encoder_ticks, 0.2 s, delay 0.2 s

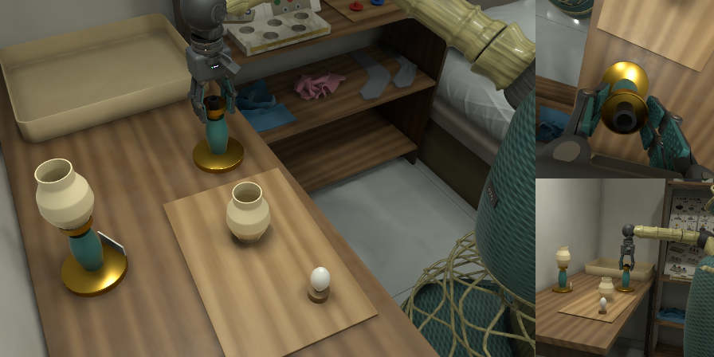R joints 114 37 77 91 -71 -92 -71, 793 -147 949, -1 0 -100, 83 55 -1, 55. Torso joints 437. Base. Camera 611 720 1597, 5 -71 -70, -100 -7 0
3343,2467,2928,3083,1241,1000,1238,55,437,0,0,2048

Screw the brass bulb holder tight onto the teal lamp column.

3378,2460,2875,3083,1270,1031,1783,45,437,0,0,2048
